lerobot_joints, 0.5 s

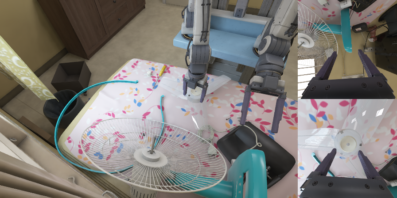R joints -24 25 115 0 39 27, 632 -30 776, 0 0 -100, 5 100 0, 72. L joints -3 6 137 24 -31 -15, 773 211 951, 90 16 -41, -18 98 -1, 70. Torso joints 538. Camera 1110 114 1434, -45 -39 -80, -52 85 -12
{"right_j1.pos": -23.9, "right_j2.pos": 25.1, "right_j3.pos": 115.4, "right_j4.pos": -0.4, "right_j5.pos": 39.5, "right_j6.pos": 27.3, "right_grip.pos": 89, "left_j1.pos": -2.9, "left_j2.pos": 6.3, "left_j3.pos": 136.7, "left_j4.pos": 24.3, "left_j5.pos": -30.7, "left_j6.pos": -15.0, "left_grip.pos": 88, "t1.pos": 538.5}

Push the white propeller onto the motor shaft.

{"right_j1.pos": -24.1, "right_j2.pos": 21.5, "right_j3.pos": 114.2, "right_j4.pos": -0.3, "right_j5.pos": 44.4, "right_j6.pos": 27.5, "right_grip.pos": 77, "left_j1.pos": -2.9, "left_j2.pos": 6.3, "left_j3.pos": 136.7, "left_j4.pos": 24.3, "left_j5.pos": -30.7, "left_j6.pos": -15.0, "left_grip.pos": 88, "t1.pos": 538.5}
